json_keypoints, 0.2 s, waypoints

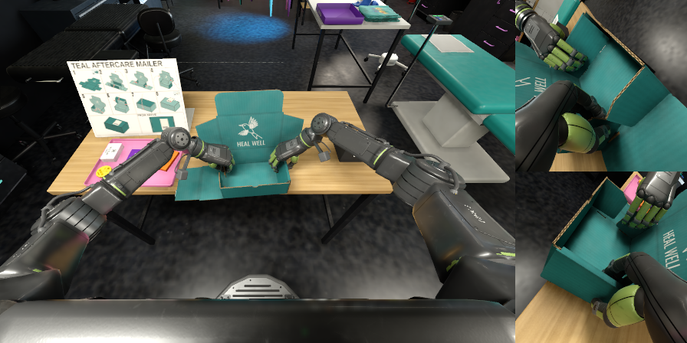R 534 -102 836, 0 -1 -100, -5 100 -1, 21, tips 16 40 122, 21 75 125, 4 77 125, -12 77 121, -28 75 109. L 524 125 844, 22 -1 -98, -3 100 -1, 0, tips 16 -43 122, 21 -55 125, 3 -53 124, -12 -50 121, -28 -52 109. Base. Head 0 54. Camera 97 1 1430, 58 0 -81, 0 -100 0
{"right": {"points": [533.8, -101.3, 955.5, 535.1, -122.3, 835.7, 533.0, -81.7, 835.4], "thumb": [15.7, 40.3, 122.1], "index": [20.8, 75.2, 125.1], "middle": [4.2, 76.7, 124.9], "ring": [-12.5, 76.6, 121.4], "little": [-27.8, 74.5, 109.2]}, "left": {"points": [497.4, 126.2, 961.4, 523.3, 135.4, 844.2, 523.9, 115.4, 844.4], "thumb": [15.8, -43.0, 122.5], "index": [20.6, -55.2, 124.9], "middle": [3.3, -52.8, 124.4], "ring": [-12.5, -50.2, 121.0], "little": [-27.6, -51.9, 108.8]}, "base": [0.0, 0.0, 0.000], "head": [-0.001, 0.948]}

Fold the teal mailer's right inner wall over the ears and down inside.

{"right": {"points": [534.2, -103.7, 955.3, 535.0, -117.4, 835.4, 533.7, -92.2, 835.2], "thumb": [17.2, 52.7, 117.0], "index": [20.8, 63.6, 123.1], "middle": [4.2, 71.1, 123.9], "ring": [-12.5, 74.1, 121.4], "little": [-27.8, 74.0, 109.2]}, "left": {"points": [498.5, 126.8, 959.2, 523.7, 136.5, 841.8, 524.3, 116.5, 842.0], "thumb": [14.1, -73.0, 105.5], "index": [18.9, -28.0, 109.5], "middle": [4.6, -42.7, 119.3], "ring": [-11.6, -45.7, 119.1]}, "base": [0.1, 0.0, 0.000], "head": [0.000, 0.948]}
